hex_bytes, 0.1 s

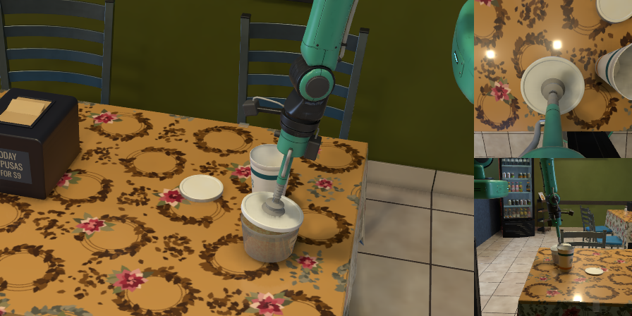R 105 861 1188, -17 98 -4, 20 7 98, 0. Camera 949, 2 53 84, 100 -4 0

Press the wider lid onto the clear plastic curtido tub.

8227F881480A7E4804FFF
